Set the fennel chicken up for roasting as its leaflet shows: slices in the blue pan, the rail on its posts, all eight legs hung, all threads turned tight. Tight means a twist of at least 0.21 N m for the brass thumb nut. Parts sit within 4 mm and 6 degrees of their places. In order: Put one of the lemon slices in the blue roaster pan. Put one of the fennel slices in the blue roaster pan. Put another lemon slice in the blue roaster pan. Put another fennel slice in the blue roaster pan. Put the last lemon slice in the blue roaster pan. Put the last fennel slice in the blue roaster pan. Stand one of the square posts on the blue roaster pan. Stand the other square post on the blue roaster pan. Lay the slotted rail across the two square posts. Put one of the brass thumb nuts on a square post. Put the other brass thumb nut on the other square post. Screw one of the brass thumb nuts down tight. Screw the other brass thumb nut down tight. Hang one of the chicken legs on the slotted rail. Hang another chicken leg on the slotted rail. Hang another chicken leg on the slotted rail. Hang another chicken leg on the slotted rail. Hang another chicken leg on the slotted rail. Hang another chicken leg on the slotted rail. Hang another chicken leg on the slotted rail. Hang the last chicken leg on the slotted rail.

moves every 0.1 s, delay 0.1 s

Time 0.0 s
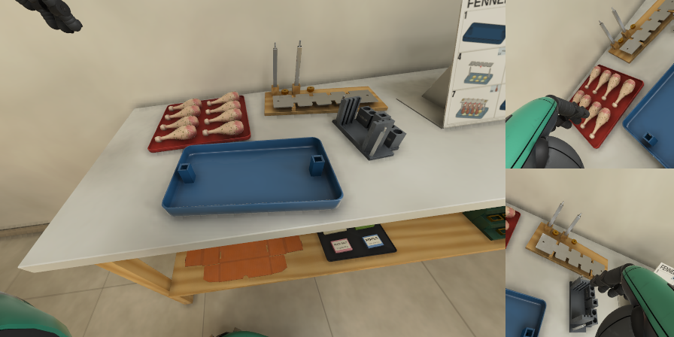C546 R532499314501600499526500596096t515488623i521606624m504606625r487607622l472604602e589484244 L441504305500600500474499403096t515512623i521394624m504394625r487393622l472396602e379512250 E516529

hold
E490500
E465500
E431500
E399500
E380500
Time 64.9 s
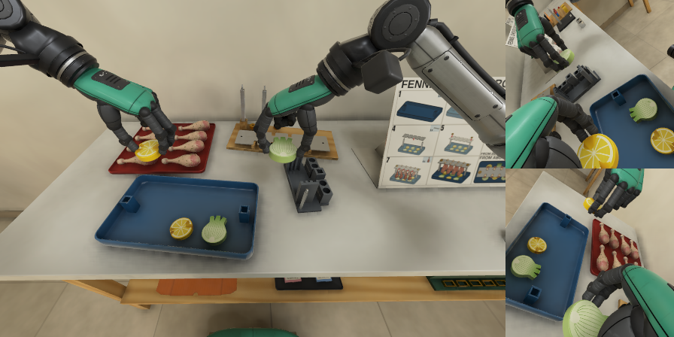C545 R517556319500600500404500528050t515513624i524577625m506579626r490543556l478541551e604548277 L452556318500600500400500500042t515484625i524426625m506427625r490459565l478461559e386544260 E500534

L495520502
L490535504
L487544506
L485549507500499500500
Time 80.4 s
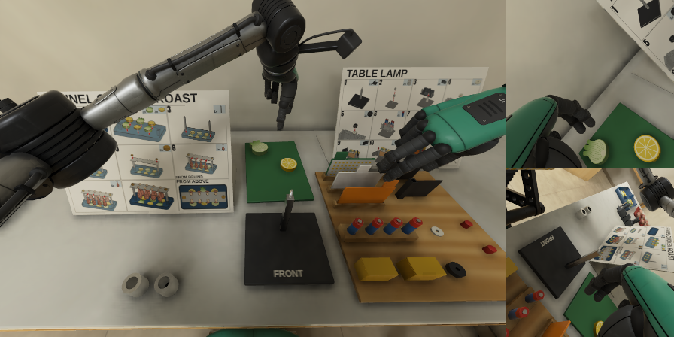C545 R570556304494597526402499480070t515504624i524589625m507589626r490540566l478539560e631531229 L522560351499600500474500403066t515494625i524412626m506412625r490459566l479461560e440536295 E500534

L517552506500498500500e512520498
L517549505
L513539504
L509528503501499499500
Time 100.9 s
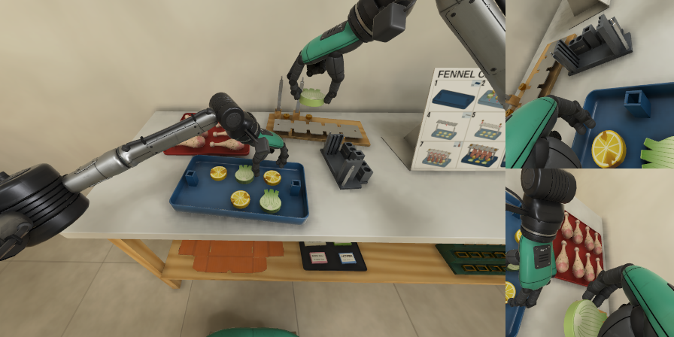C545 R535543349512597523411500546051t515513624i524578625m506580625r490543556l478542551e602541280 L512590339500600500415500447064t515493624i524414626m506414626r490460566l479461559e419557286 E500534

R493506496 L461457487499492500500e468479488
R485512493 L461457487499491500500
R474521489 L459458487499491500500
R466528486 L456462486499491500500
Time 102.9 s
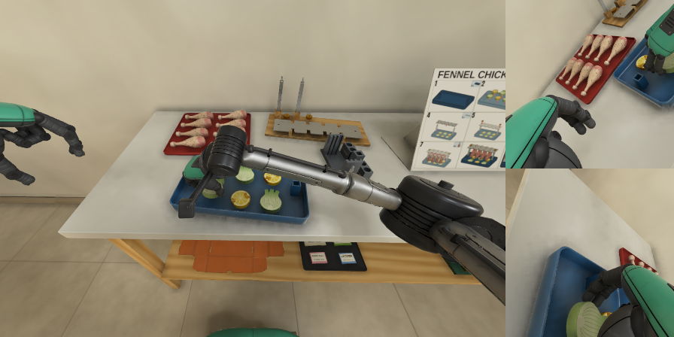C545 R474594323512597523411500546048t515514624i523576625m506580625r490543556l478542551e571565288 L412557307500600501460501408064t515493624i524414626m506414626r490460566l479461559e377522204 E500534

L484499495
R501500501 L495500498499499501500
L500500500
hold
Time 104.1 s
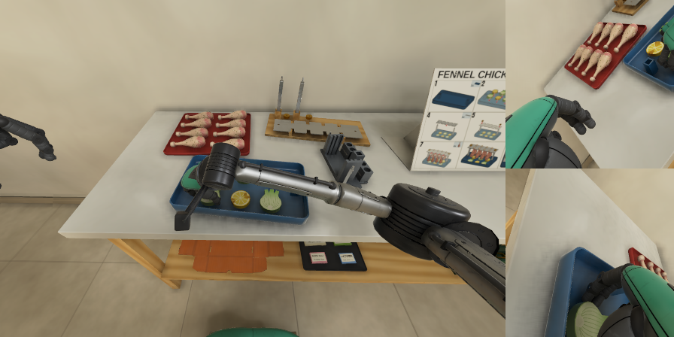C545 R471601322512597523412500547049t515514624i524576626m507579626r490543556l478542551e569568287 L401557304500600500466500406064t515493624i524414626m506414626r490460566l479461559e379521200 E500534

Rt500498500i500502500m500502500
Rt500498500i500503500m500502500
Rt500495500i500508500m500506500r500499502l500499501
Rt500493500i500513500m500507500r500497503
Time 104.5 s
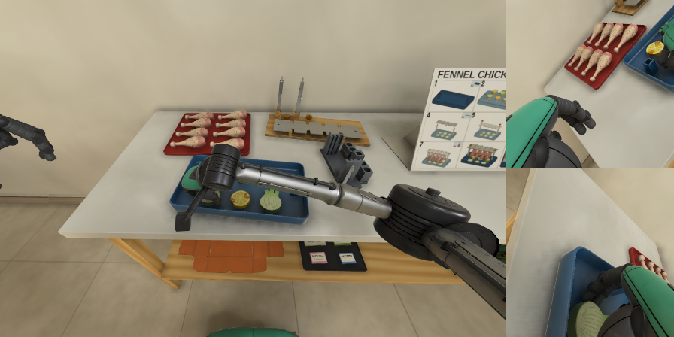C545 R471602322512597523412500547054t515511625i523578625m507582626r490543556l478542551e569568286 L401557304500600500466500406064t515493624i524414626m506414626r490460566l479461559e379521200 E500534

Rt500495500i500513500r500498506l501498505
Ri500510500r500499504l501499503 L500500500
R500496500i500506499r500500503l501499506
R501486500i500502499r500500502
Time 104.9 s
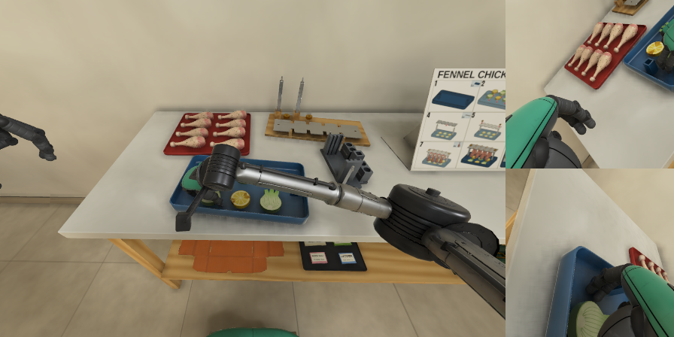C545 R471602322512597523412500547070t515505625i523593625m507588626r490540561l478540555e569568286 L401557304500600500466500406064t515493624i524414626m506414626r490460566l479461559e379521200 E500534

R506474503500503500500i500497500r500500502l500499504
R518466512499507501500i500495501r500500502l500500502
R529464520498511501500r500500502l500500501e516483505
R537464525497514502500i500497500r500500502e520482503
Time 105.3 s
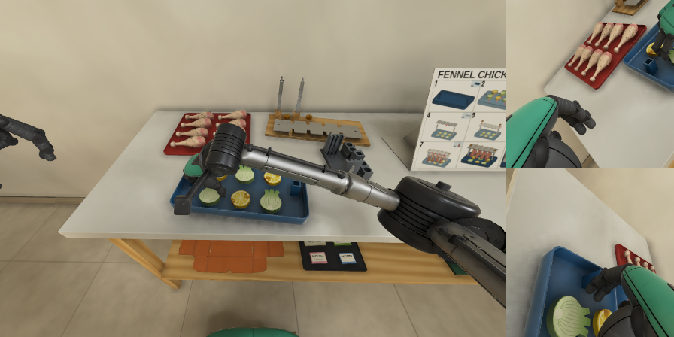C545 R476591325512597521415499552069t515505624i523590625m507589626r490540564l478539559e571565288 L401557304500600500466500406064t515493624i524414626m506414626r490460566l479461559e379521200 E500534

R539465526497515502500
R540465526497516502500
R540466526498516501500
R541468527498515502500
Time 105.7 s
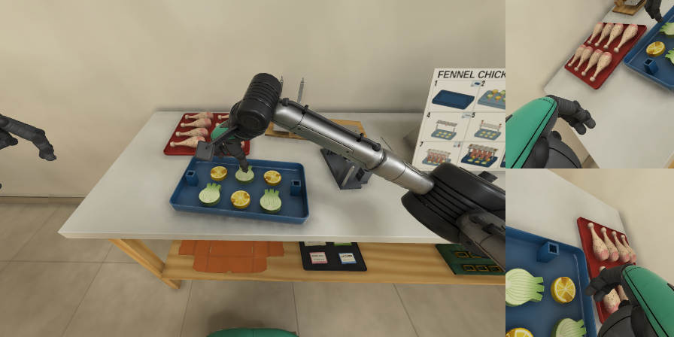C545 R492577335513598514428500570068t515505624i523588625m507589626r490540566l478539559e579558288 L401557304500600500466500406064t515493624i524414626m506414626r490460566l479461559e379521200 E500534

R543472529498515502500
R545476530498515502500
R546479530498515502500
R548483530499516503500e517488495
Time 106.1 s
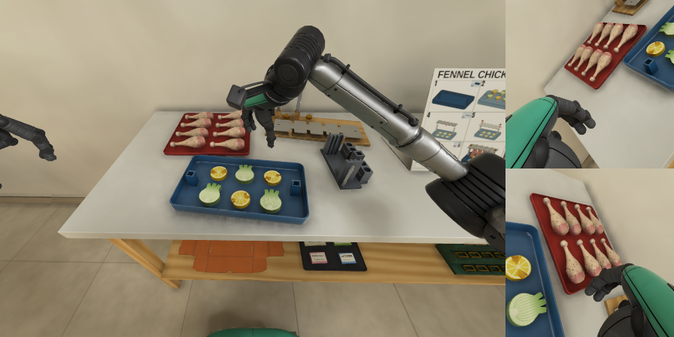C545 R509565347513599509445499583068t515505624i523588625m507589626r490540566l478539559e585553288 L401557304500600500466500406064t515493624i524414626m506414626r490460566l479461559e379521200 E500534

R548485531499516503500 Le499504500
R548485531500515503500
R548487531499515503500
R548486531500515503500
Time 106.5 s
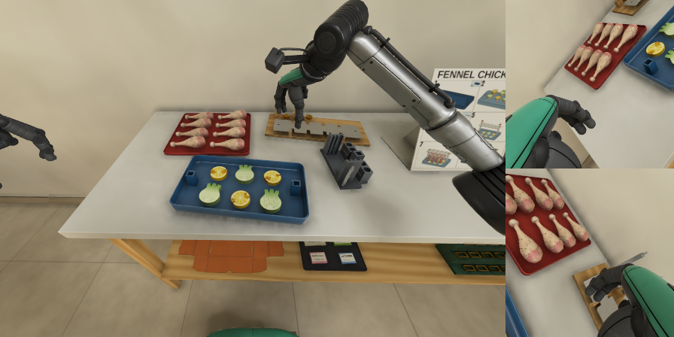C545 R529559360509599505464499593068t515505624i523588625m507589626r490540566l478539559e591549286 L401557304500600500466500406064t515493624i524414626m506414626r490460566l479461559e378522200 E500534

R548486531500515502500
R548486531500515502500
R548487531499515503500
R548487530499515503500
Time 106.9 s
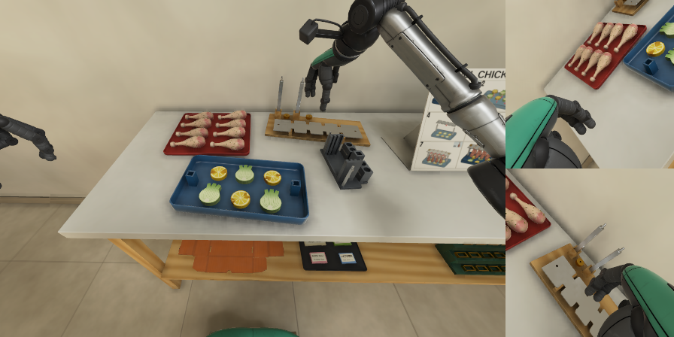C545 R549554373506600502485499599068t515505624i523588625m507589626r490540566l478539559e593545286 L401557304500600500466500406064t515493624i524414626m506414626r490460566l479461559e378522200 E500534

R548486530500515503500
R547487530500515502500
R542488528500514502500
R533490522500511501500
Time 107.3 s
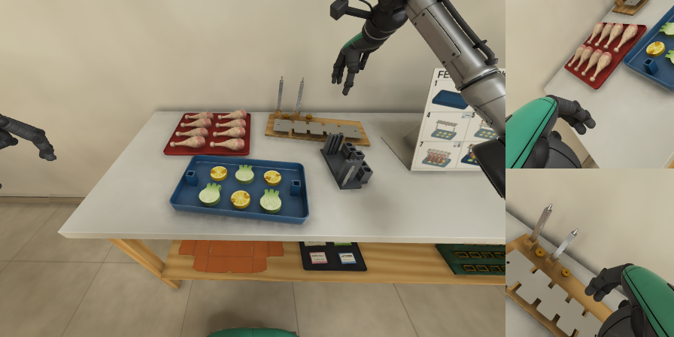C545 R568548385501600499507500600068t515505624i523588625m507589626r490540566l478539559e590538288 L401557304500600500466500406064t515493624i524414626m506414626r490460566l479461559e378522200 E500534

R522493515501507501500
R510496508501504500500
hold
hold
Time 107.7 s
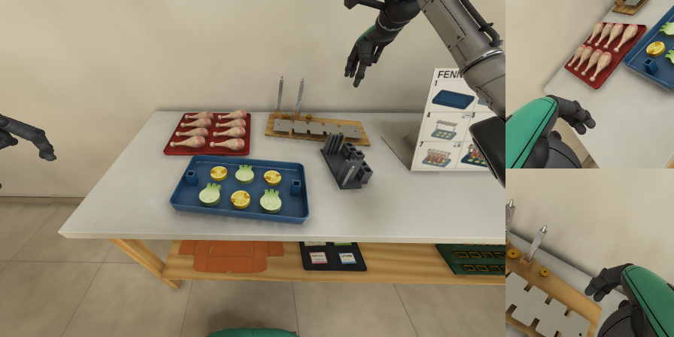C545 R576546390499600499516501599068t515505624i523588625m507589626r490540566l478539559e585531290 L401557304500600500466500406064t515493624i524414626m506414626r490460566l479461559e378522200 E500534

hold
Ri500501500
Rt500497500i499504501m499490497
Rt500491500i496511500m498472486
Rt500486499i494513499m499458463
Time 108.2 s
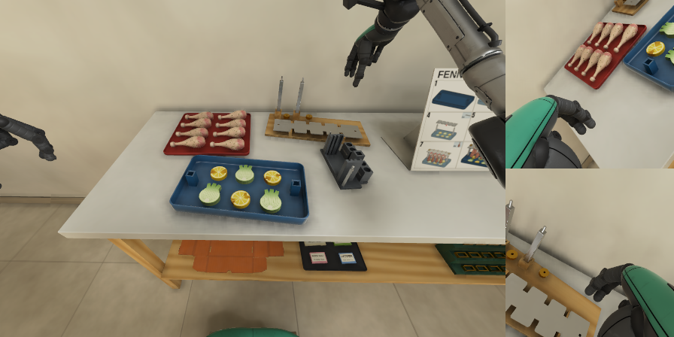C545 R576546391500600500516500599068t515505625i523590626m507586625r490540566l478539559e585531290 L401557304500600500466500406064t515493624i524414626m506414626r490460566l479461559e378522200 E500534

Rt500486499i493512498m500468456
Rm501485469
Rm501496488
Rm500499494
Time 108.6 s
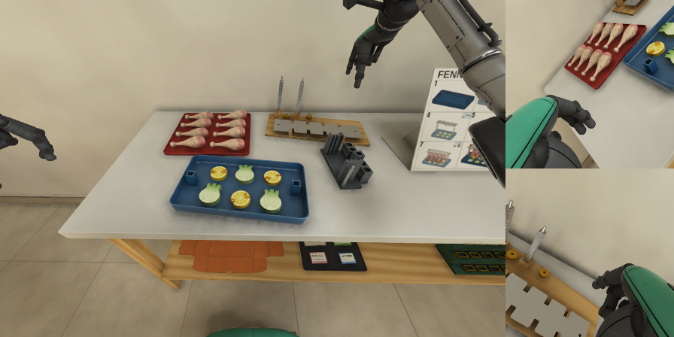C545 R576546391500600500516500599071t515489623i516605624m506544581r490540566l478539559e585531290 L401557304500600500466500406064t515493624i524414626m506414626r490460566l479461559e378522200 E500534

hold
B501501500
B505504500
R500500500 B512508499
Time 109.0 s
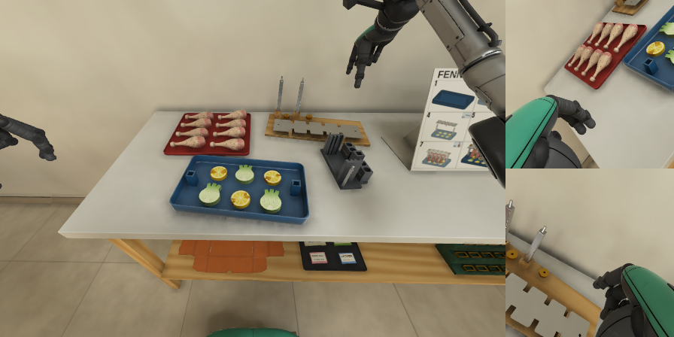C545 R576546391500600500516500599071t515488623i515605624m506543575r490540566l478539559e585532290 L401557304500600500466500406064t515493624i524414626m506414626r490460566l479461559e378522200 E500534

B519513498
B525517498
B531521498
B535524497
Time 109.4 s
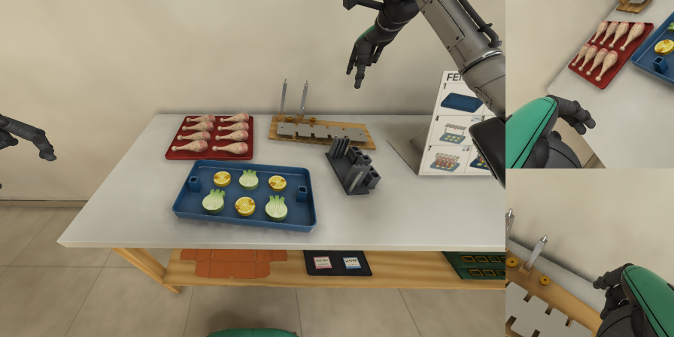C545 R576546391500600500516500599071t515488623i515605624m506543575r490540566l478539559e585532290 L401557304500600500466500406064t515493624i524414626m506414626r490460566l479461559e378522200 E500534

B538526497
B539527497
B539527497
B537525497
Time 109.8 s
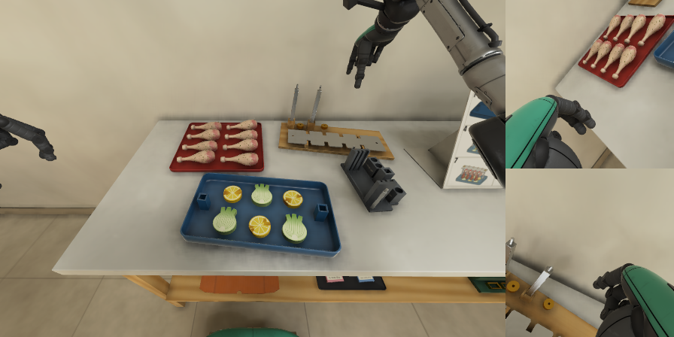C545 R576546391500600500516500599071t515488623i515605624m506543575r490540566l478539559e584532292 L401557304500600500466500406064t515493624i524414626m506414626r490460566l479461559e377522202 E500534

B535523498
B530521498
B525517498
B518513498
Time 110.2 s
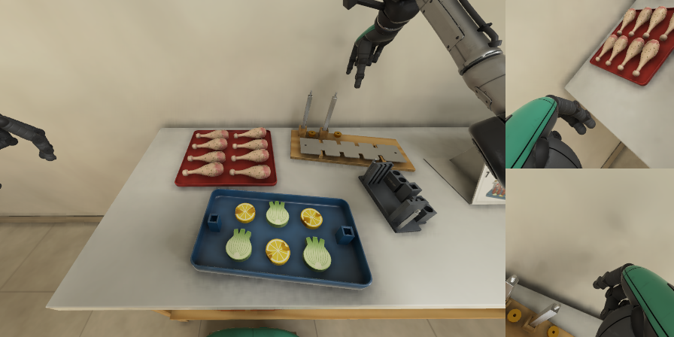C545 R576546390500600500516500599071t515488623i515605624m506543575r490540566l478539559e584531291 L401557304500600500466500406064t515493624i524414626m506414626r490460566l479461559e377522201 E500534

B512508499
hold
hold
hold
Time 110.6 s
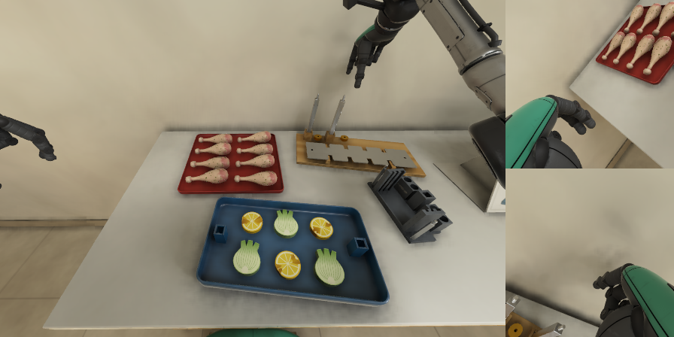C545 R576546390500600500516500599071t515488623i515605624m506543575r490540566l478539559e586531290 L401557304500600500466500406064t515493624i524414626m506414626r490460566l479461559e379522199 E500534

hold
hold
hold
hold
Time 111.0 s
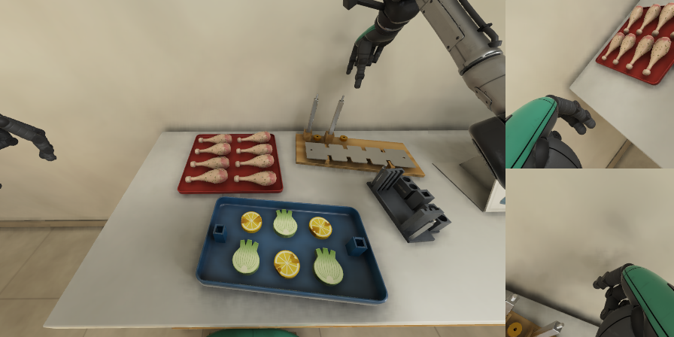C545 R576546391500600500516500599071t515488623i515605624m506543575r490540566l478539559e585532290 L401557304500600500466500406064t515493624i524414626m506414626r490460566l479461559e378522200 E500534

hold
R500507499t500508501i500497501
R500514500t500513501i500491501
R501519501t500515501i500489502
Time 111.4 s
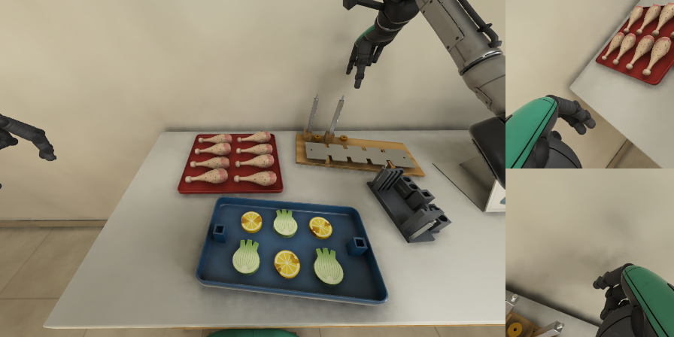C545 R576547391500600500516500599069t515490624i515605624m506543575r490540566l478539559e586532290 L401557304500600500466500406064t515493624i524414626m506414626r490460566l479461559e378522200 E500534

R501517501500499500500t500512500i500488500
R500510500t500512500i500488500
R500503499t500514500i500489500
Rt500514500i500488500
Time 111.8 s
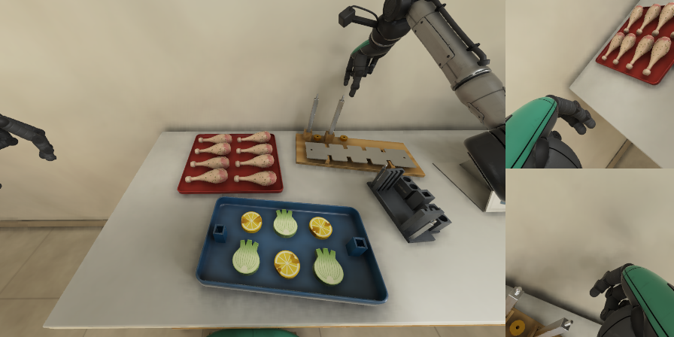C545 R576553391500600500515500599044t515507624i515589625m506543575r490540566l478539559e587536289 L401557304500600500466500406064t515493624i524414626m506414626r490460566l479461559e378522200 E500534

Rt500511500i500488500
R500500500t500507500i500488500
Rt500501500i500497500m500500499
Rt501506499i501493499m501500497r500500498l501500498
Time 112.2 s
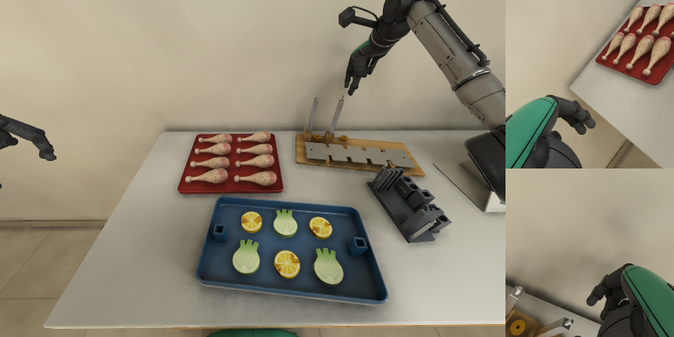C545 R576553391500600500515500599022t515522624i515575626m506543575r490540566l478539559e587536289 L401557304500600500466500406064t515493624i524414626m506414626r490460566l479461559e378522200 E500534

Rt500501500i500497500m501500500r500500501l501500500
R498501500t500503499i500494499r500500501
R495505499500501500500t500499500i499501500m500500502l500500501
R494511499t500499500
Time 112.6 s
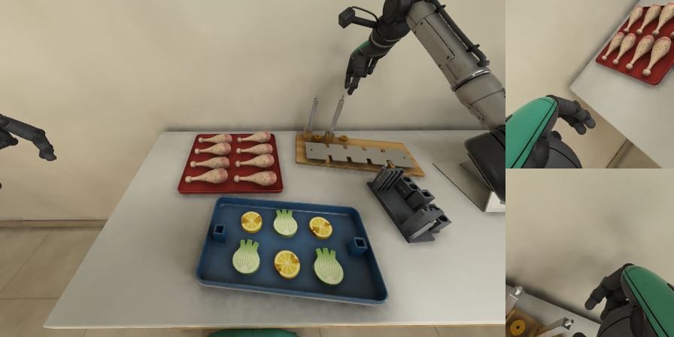C545 R576553391500600500515500599017t515524624i516569625m507543574r490540566l479539559e587537289 L401557304500600500466500406064t515493624i524414626m506414626r490460566l479461559e378522200 E500534

R496517500
R498519500t500503500i500497500
R500519500t500504500
R501516499i500496500
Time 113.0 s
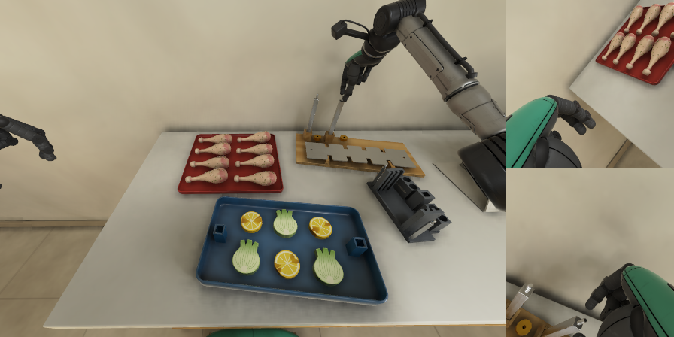C545 R574560391500600500516500599017t515524624i515570625m507543575r490540566l479539559e588540289 L401557304500600500466500406064t515493624i524414626m506414626r490460566l479461559e378522200 E500534

R500513500t500503500i500496500
R500508500t500503500i500496500
Ri500496500
Rt500503500i500496500
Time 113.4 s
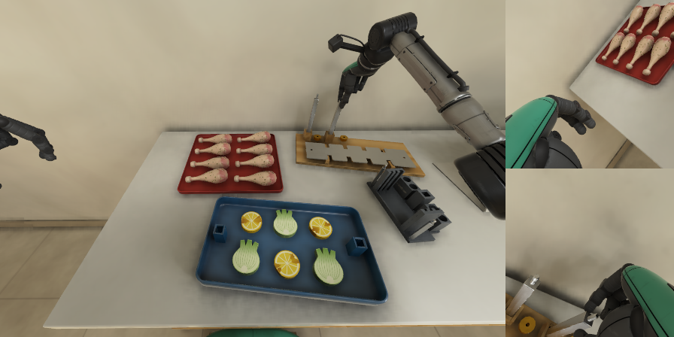C545 R574565391500600500516500599010t515529624i515565625m507543575r490540566l479539559e589543288 L401557304500600500466500406064t515493624i524414626m506414626r490460566l479461559e378522200 E500534

Rt499503500i500496500
Ri500496500
Rt500503500i501496500
Rt500503500i500496500
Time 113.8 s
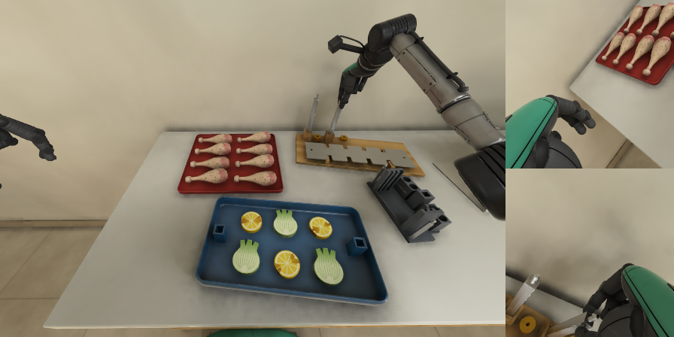C545 R574565391500600500516500599005t515532624i515561625m507543575r490540566l479539559e589543288 L401557304500600500466500406064t515493624i524414626m506414626r490460566l479461559e378522200 E500534

Rt501500500i500499500
Rt501507498i501493497m500500498r500500499l500500499
Rt501513496i502487495m500500497r500500497l500500497
Rt502517494i503485494m500500497
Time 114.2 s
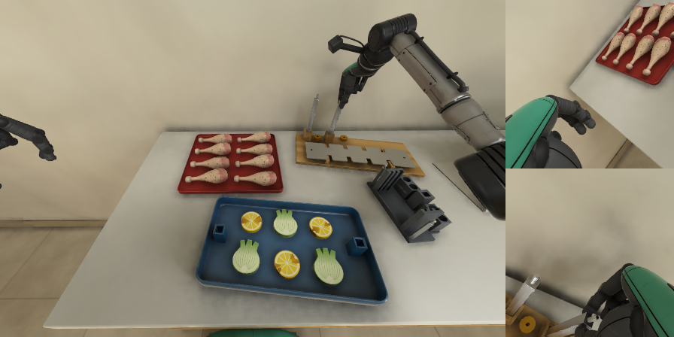C545 R574565391500600500516500599003t515532624i516558625m507543574r490540566l479539559e589543288 L401557304500600500466500406064t515493624i524414626m506414626r490460566l479461559e378522200 E500534

Rm500500497r500500497
R500492499i503485495m500500497r500500497l501501498
R500481499t501515495i502485494m500500497l501501498
R499470499m500500497r500500497l501501498
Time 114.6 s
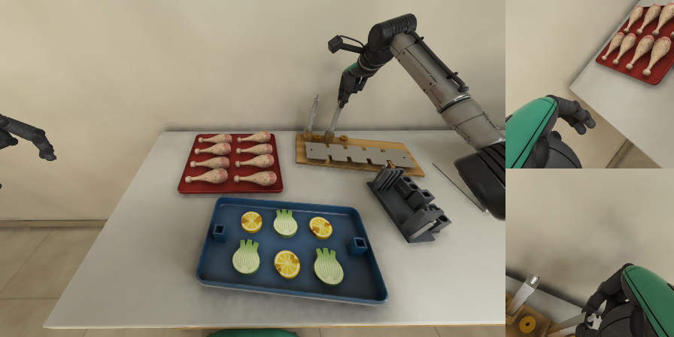C545 R574565391500600500516500599001t515534624i517558625m507543571r490540563l479539557e589543288 L401557304500600500466500406064t515493624i524414626m506414626r490460566l479461559e378522200 E500534

R497464498500499500500m500500497r500500497l500500498
R487469488500494500500
R476481475500488500500t502515495m500500497r500501498l500500498e516504491
R468493464500483500500
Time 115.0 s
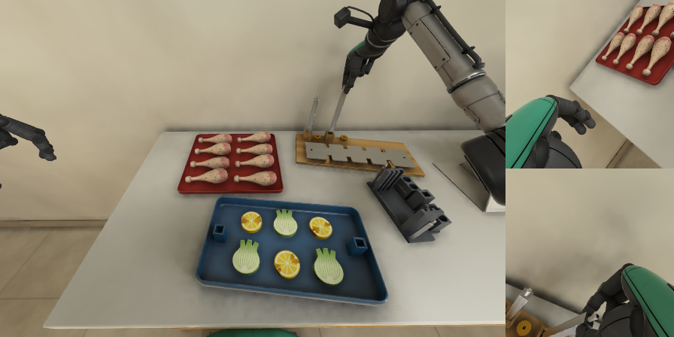C545 R572552389500600500513500599001t515534624i516558625m507544567r491540559l479540553e588538289 L401557304500600500466500406064t515493624i524414626m506414626r490460566l479461559e378522200 E500534

R464498460500481500500
R462500459499480500500m500501498r499501499l500501499
R461500459499479501500
R461501458499479501500
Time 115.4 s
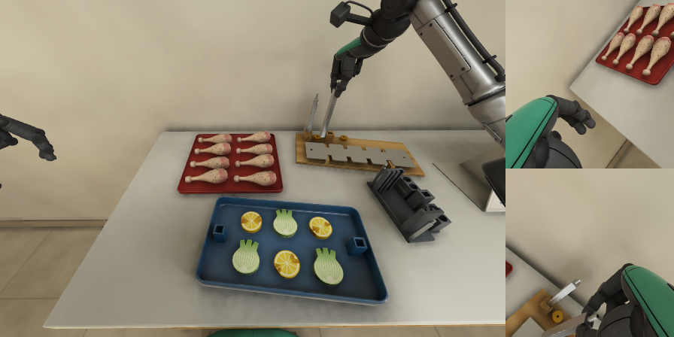C545 R560550376501600501491499600001t515534624i516558625m507544565r491541558l479540552e596544284 L401557304500600500466500406064t515493624i524414626m506414626r490460566l479461559e378522200 E500534

R461501458499479501500r500501499l500501499
R462501458499480500500
R461500459499480500500e503506496
R461500459499480501500
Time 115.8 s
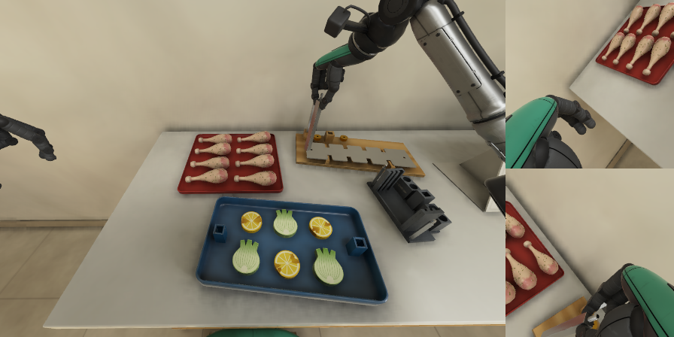C545 R542551357500600501460500592002t515534624i516558625m507545563r490542556l478542551e599549281 L401557304500600500466500406064t515493624i524414626m506414626r490460566l479461559e378522200 E500534

R461501459499479501500
R461501458499479501500
R460501458499479500500
R460501459499480500500
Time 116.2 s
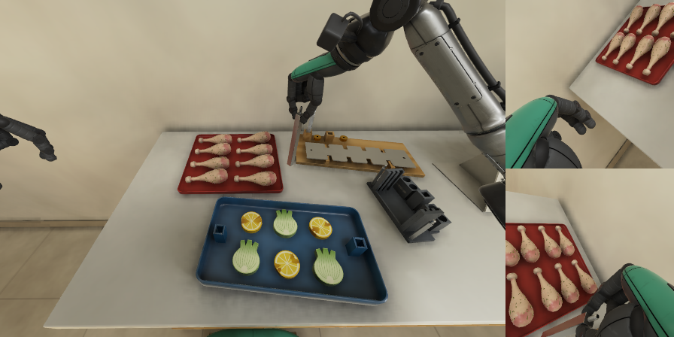C545 R527551340500600501436500577002t515534624i516558625m507545563r490542556l478542551e598551281 L401557304500600500466500406064t515493624i524414626m506414626r490460566l479461559e378522200 E500534

R461501459499480501500
R461500459499480501500
R461500459500479500500
R461500459500480500500
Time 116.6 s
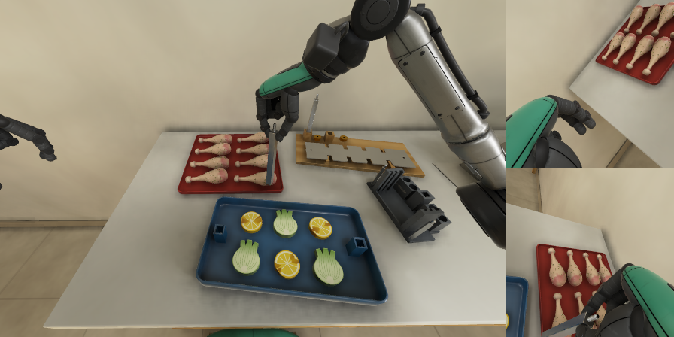C545 R513552325500600500419500558002t515534624i516558625m507545563r490542556l478542551e593554284 L401557304500600500466500406064t515493624i524414626m506414626r490460566l479461559e378522200 E500534

R461500459499480501500
R462500459499480501500
R462500460500480500500t503516495r500501499
R468500465500483500500
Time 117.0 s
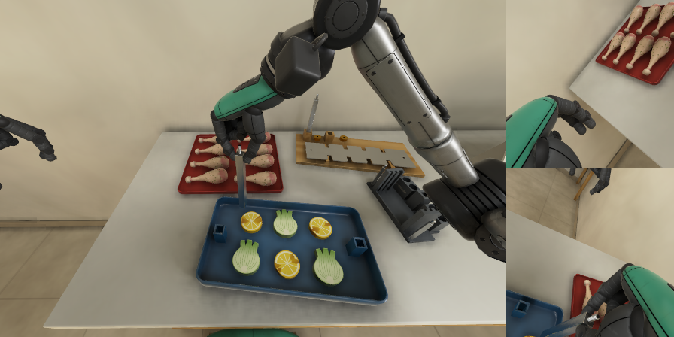C545 R495552306500600500404500529002t515534624i516558625m507545563r490542556l478542551e583555288 L401557304500600500466500406064t515493624i524414626m506414626r490460566l479461559e378522200 E500534

R476500474500488501500
R487500485499493501500
R495500494
hold
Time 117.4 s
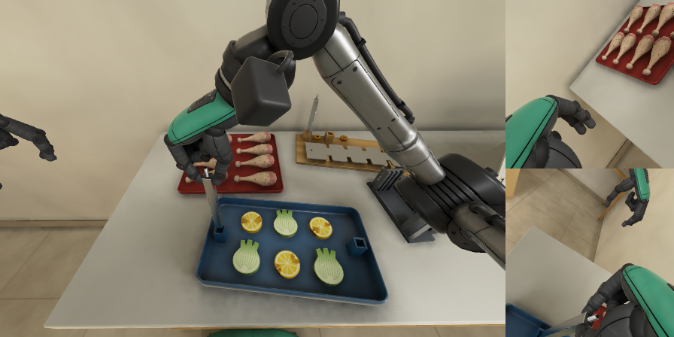C545 R485553295500600500401500512002t515534624i516558625m507545563r490543556l478542551e575555290 L401557304500600500466500406064t515493624i524414626m506414626r490460566l479461559e379522200 E500534

hold
R501504500502499501500
R501508499504498501500
R501510499
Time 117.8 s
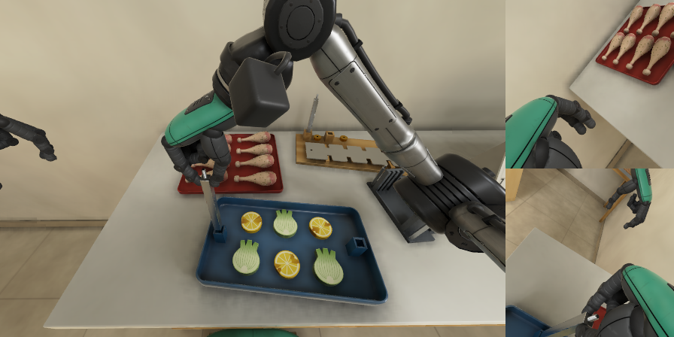C545 R484553295499600500400499510002t515534624i516558625m507545563r490543555l478542551e575556290 L401557304500600500466500406064t515493624i524414626m506414626r490460566l479461559e378522200 E500534

R501508499
R501508500
R500507500
R500504500501500500500
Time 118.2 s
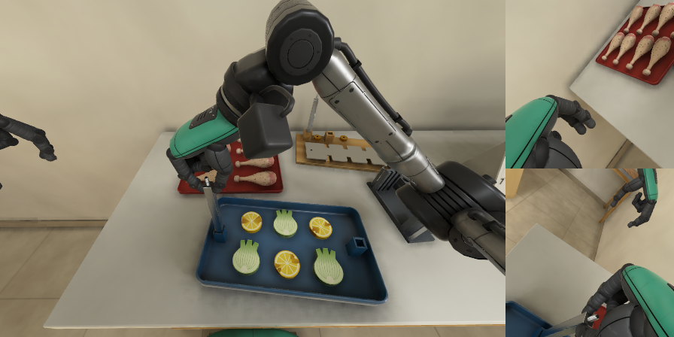C545 R484557294499600503400499509002t515534624i516558625m507545563r490543555l478542551e577558289 L401557304500600500466500406064t515493624i524414626m506414626r490460566l479461559e378522200 E500534

hold
hold
R500505500
R500512500
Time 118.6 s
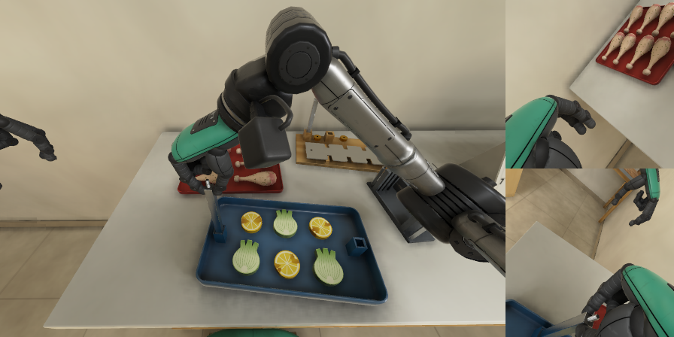C545 R484558295499600504400499509002t515534624i516558625m507545563r490543555l478542551e577559289 L401557304500600500466500406064t515493624i524414626m506414626r490460566l479461559e378522200 E500534

R500517499
R500518499
R500515500
R501511500t502512496i502489496
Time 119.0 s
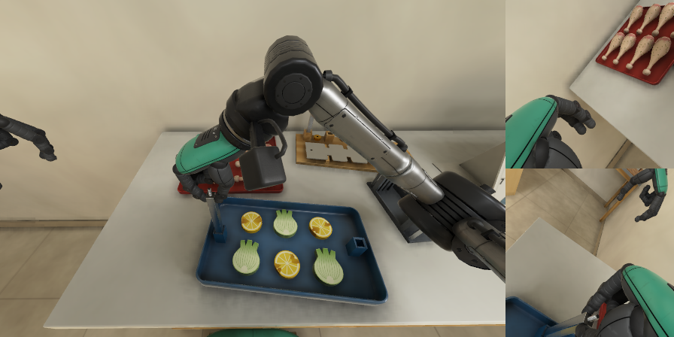C545 R484564294499600504400499509002t515534624i516558625m507545563r490543555l478542551e579562287 L401557304500600500466500406064t515493624i524414626m506414626r490460566l479461559e378522200 E500534

R500506500t500504499i500496499
R500503500t500499500i500501500
Rt500498500i500501500
Rt500498500i500501500
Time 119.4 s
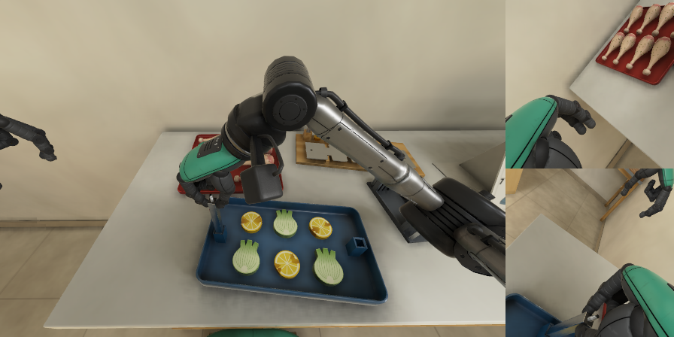C545 R484568295499600504400499509003t516534624i516559625m507545563r490543555l478542551e580564286 L401557304500600500466500406064t515493624i524414626m506414626r490460566l479461559e378522200 E500534

Rt500498500i500502500
Rt500495500i500506500m500500502r500499501l500499501
Ri499507500m500499505r500499502
Ri499505500m500499504r500499505l501498505
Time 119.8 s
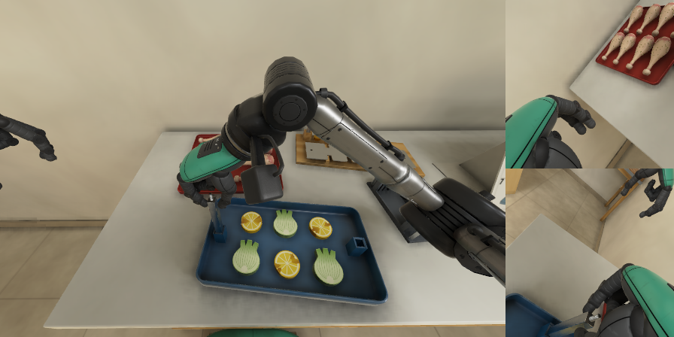C545 R484568295499600504400499509010t515529624i516563625m507545564r490542556l478542551e580564286 L401557304500600500466500406064t515493624i524414626m506414626r490460566l479461559e378522200 E500534

R500495500t500498500m499499507r500499504l500499503
R500486500r500499506l501498506
R502476503500502500500t500496500i500503500m500500505r500499505
R507471508500505500500r500499505l501499504
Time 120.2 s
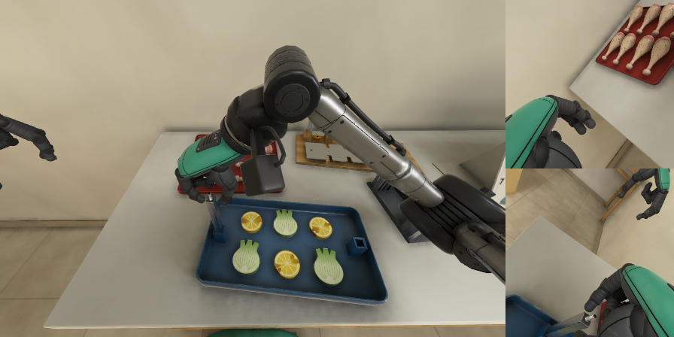C545 R484564295499600504400499509013t515527624i515567625m506543571r490541562l479539557e579563286 L401557304500600500466500406064t515493624i524414626m506414626r490460566l479461559e378522200 E500534

R514474519499509500500m500500502r500500502
R523485532499515500500r500500501
R530494541499519500500m500500501
R533498545500521500500
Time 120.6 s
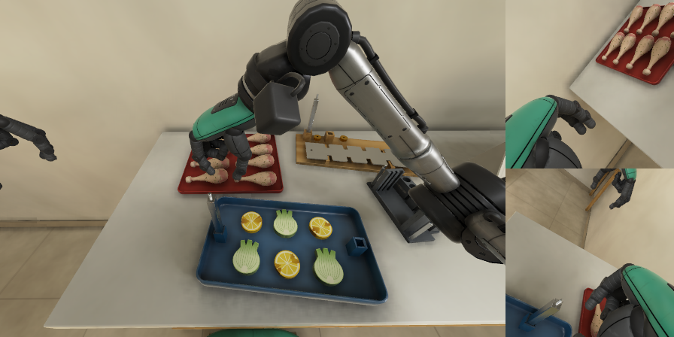C545 R491556304499600503403499525018t515523624i515570625m506543574r490540566l479539559e581557288 L401557304500600500466500406064t515493624i524414626m506414626r490460566l479461559e378522200 E500534

R532499545500521500500e521494493
R531499544500521500500e519493494
R531499544500521500500
R532499544500522500500
